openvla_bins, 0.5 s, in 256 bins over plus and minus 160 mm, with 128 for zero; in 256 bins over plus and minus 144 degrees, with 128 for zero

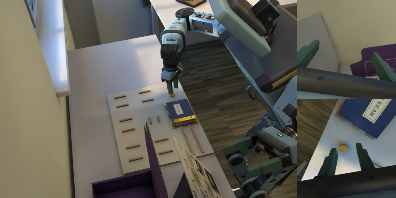R 119 -49 1548, 13 76 64, -55 59 -59, 40. L 208 138 737, -94 32 -12, -20 -24 95, 110. Base. Camera 1855, -8 -74 -66

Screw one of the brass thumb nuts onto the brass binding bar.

125 122 136 129 124 127 92 128 128 128 128 128 128 255 128 128 128
